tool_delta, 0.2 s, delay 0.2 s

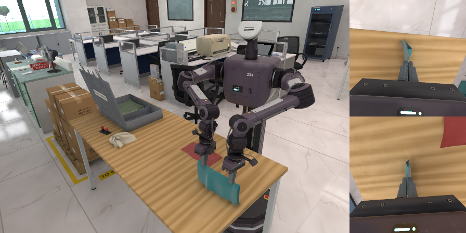R 110 742 934, -8 99 -7, 76 11 64, 2. L 223 743 801, -8 99 -7, -76 -10 -64, 2. Base. Camera 1674, -2 44 90, 100 5 0

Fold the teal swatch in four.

R499545511507500500498 L500455511493500500498 B500500500
